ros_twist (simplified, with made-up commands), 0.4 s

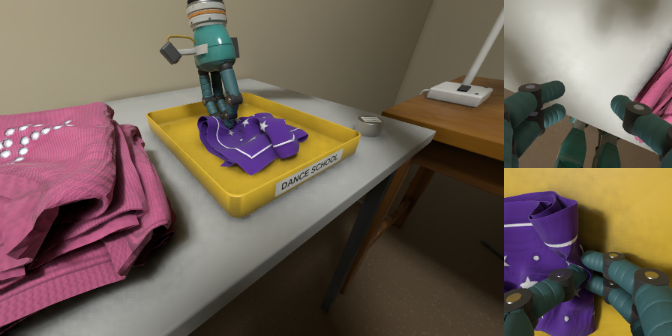R 500 -241 24, -23 0 -97, 97 0 -23, 0, tips 0 -9 145, 12 3 146, -12 3 146. L 375 244 206, 9 0 -100, 43 -90 4, 40, tips 0 29 146, 12 -28 147, -12 -28 147. Base. Head -37 34. Camera 172 -53 173, 66 -50 -57, -60 -80 0

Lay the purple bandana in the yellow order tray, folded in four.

right_twist: {linear: {x: 0.002, y: -0.001, z: -0.001}, angular: {x: 0.00, y: 0.00, z: 0.00}}
right_gripper: {position: 0.018}
right_thumb: {thumb_x: 0.000, thumb_y: -0.106, thumb_z: 0.046}
right_index: {index_x: 0.000, index_y: 0.101, index_z: 0.033}
right_middle: {middle_x: 0.000, middle_y: 0.104, middle_z: 0.035}
left_twist: {linear: {x: 0.000, y: 0.000, z: 0.000}, angular: {x: 0.00, y: 0.00, z: 0.00}}
left_gripper: {position: 0.040}
left_thumb: {thumb_x: 0.000, thumb_y: 0.000, thumb_z: 0.000}
left_index: {index_x: 0.000, index_y: 0.000, index_z: 0.000}
left_middle: {middle_x: 0.000, middle_y: 0.000, middle_z: 0.000}
cmd_vel: {linear: {x: 0.000, y: 0.000}, angular: {z: 0.000}}
head: {pan: 0.00, tilt: 0.00}
